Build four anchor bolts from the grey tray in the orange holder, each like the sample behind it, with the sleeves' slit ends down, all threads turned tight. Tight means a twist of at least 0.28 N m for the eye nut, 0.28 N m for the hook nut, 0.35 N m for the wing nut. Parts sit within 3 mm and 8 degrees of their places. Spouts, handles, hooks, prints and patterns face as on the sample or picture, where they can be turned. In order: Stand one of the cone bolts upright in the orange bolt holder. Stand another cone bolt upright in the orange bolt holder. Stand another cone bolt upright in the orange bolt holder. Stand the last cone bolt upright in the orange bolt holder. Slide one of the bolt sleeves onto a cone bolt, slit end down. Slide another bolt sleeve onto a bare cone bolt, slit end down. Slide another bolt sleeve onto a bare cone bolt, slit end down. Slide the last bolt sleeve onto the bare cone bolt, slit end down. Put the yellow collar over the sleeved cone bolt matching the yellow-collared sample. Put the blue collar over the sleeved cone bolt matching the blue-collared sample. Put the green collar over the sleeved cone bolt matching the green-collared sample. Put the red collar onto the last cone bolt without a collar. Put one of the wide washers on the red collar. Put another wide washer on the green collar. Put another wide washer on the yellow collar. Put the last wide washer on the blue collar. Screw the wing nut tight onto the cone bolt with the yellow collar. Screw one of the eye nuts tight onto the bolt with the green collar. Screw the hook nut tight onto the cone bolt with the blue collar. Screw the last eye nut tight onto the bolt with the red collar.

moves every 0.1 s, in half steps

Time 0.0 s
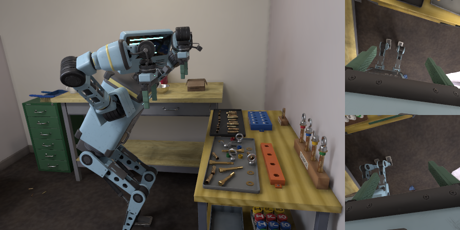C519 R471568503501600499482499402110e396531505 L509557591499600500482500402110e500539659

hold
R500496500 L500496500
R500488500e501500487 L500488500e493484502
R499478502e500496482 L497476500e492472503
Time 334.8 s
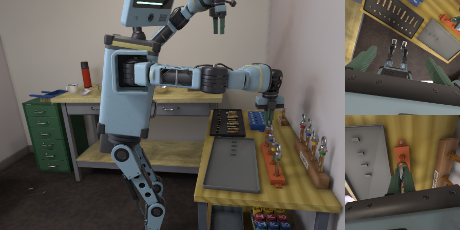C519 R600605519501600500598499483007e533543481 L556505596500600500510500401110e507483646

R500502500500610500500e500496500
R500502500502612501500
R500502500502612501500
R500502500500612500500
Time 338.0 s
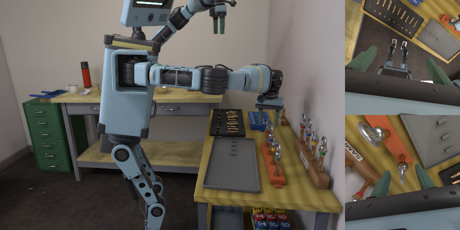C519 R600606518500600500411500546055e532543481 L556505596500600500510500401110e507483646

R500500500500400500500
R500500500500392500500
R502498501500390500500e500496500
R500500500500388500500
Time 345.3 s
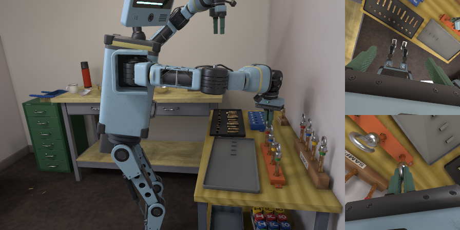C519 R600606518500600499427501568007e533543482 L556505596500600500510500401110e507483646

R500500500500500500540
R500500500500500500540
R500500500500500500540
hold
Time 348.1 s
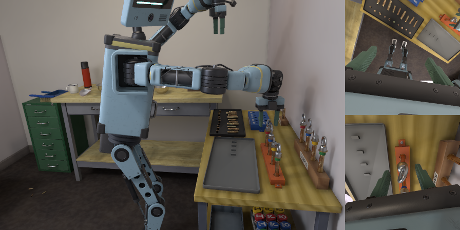C519 R600606519500600500600500507055e533543482 L556505596500600500510500401110e507483646

R500500500500388500500
R500500500500390500500
R500500500500390500500e498498499
R501500498500388500500
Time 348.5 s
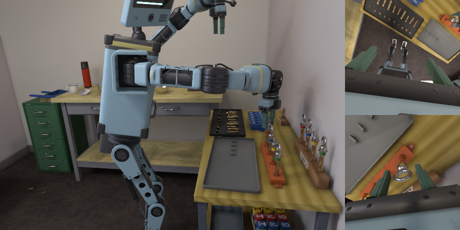C519 R600606519500600500563500577055e533543482 L556505596500600500510500401110e507483646

R501500498501388498500
R500500500501388498500e498498499
R500500500500392500500
R500498500500408500500
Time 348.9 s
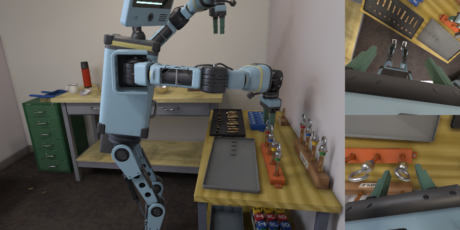C519 R600606519500600500488500599055e533542482 L556505596500600500510500401110e507483646

R499502502500432500500
R500500500500464500500
R500500500500488500500
hold
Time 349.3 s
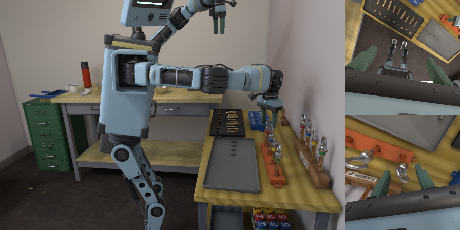C519 R600606519500600500465500594055e533543482 L556505596500600500510500401110e507483646

hold
R500500500500500500460
R500500500500500500460
R500500500500500500460
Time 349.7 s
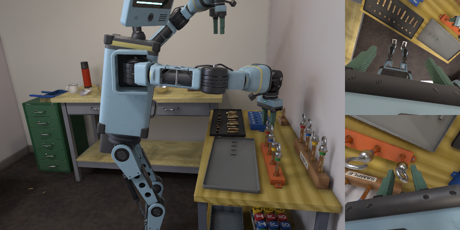C519 R600606519500600500465500594029e533543482 L556505596500600500510500401110e507483646

R500500500500500500463
hold
R500500500
R500500500500506500500
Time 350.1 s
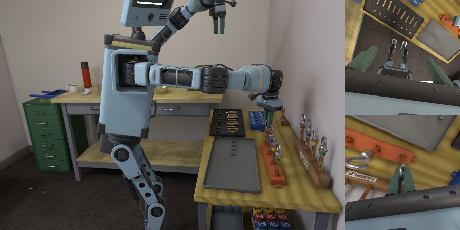C519 R600606519500600500466500594007e533543482 L556505596500600500510500401110e507483646

R500500500500526500500
R500500500500550500500e501494498
R500500500500578500500
R500500500500598500500
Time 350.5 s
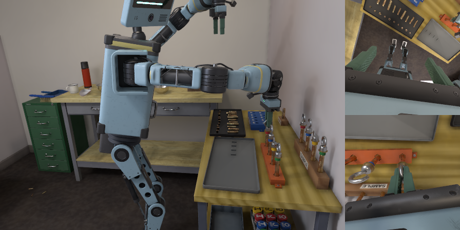C519 R600606519500600500509500600007e533542481 L556505596500600500510500401110e507483646

R500500500500608500500
R500500500500610500500e502496501
R500500500500612500500
R500500500500612500500
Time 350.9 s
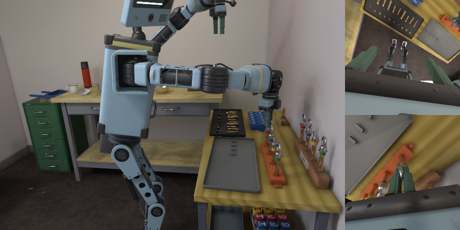C519 R600606519501600500579500562007e533542481 L556505596500600500510500401110e507483646

R500500500500610500500
R500500500500610500500e502498501
R500500500500610500500
R500500500500610500500
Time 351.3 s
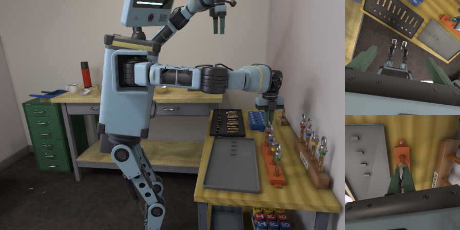C519 R600606519501600500599499485007e533543481 L556505596500600500510500401110e507483646

R500500500500610500500e502498501
R500500500500610500500
R500500500500612500500
R500500500502610501500
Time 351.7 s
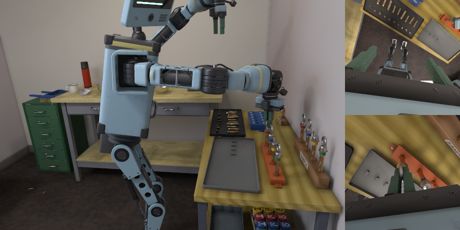C519 R600606518501600499557499418007e533543481 L556505596500600500510500401110e507483646

R500500500502610501500e502496501
R499500502500610500500
R499500502500610500500
R500500500502610501500
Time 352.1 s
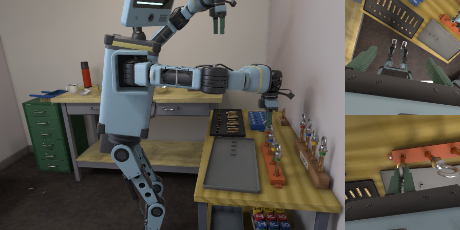C519 R600606518501600499479499402007e533543481 L556505596500600500510500401110e507483646

R500500500502610501500e500498500
R499500502500610500500
R499500502500610500500
R500500500501610498500
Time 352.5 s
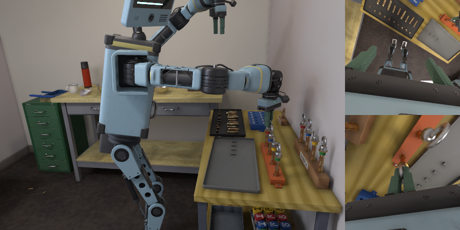C519 R600606518500600499414500448007e533543482 L556505596500600500510500401110e507483646

R500500500503610500500e498498499
R500500500502606501500
R499500502500590500500
R499500502500568500500
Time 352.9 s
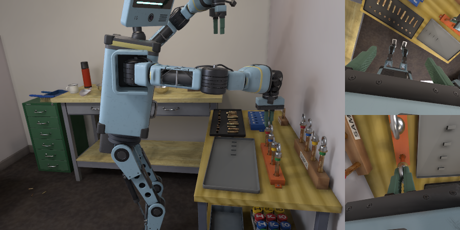C519 R600606518500600499401501514007e533543482 L556505596500600500510500401110e507483646

R500500500500542500500
hold
hold
hold
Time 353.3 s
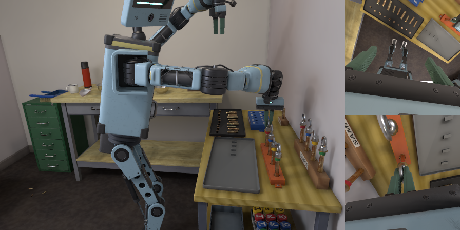C519 R600606518500600499403501525007e533544482 L556505596500600500510500401110e507483646

R500500500500506500525
hold
hold
hold
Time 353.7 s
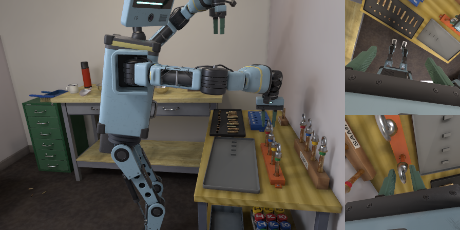C519 R600606518500600499404501527032e533544482 L556505596500600500510500401110e507483646

R500490500
R500474500
R489452504e495472485
R465436509e487464470
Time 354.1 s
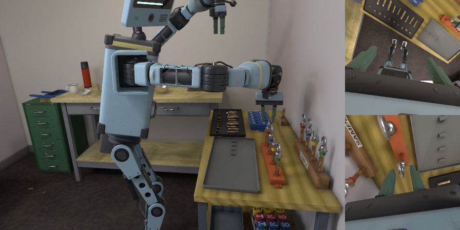C519 R598599519501600499404501527032e532541480 L556505596500600500510500401110e507483646

R438436512e476468455
R416452517e468478445
R403470519502500501500e465486446
R399476521e466490451
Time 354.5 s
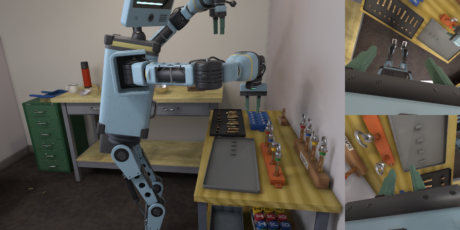C519 R580590523501600500404501527032e526536469 L556505596500600500510500401110e507483646

R415474518e472488462
R434484514
R461494508
R486494504
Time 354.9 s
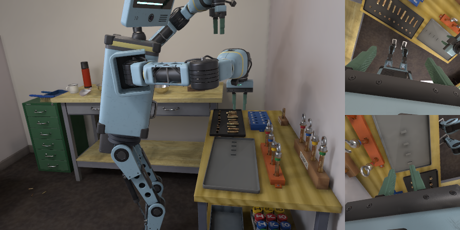C519 R568586525501600500404501527032e522534464 L556505596500600500510500401110e507483646

hold
hold
R500500500
hold
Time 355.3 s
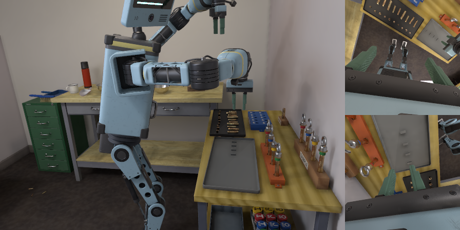C519 R568586525500600500404500527032e522534463 L556505596500600500510500401110e507483646

hold
hold
hold
hold
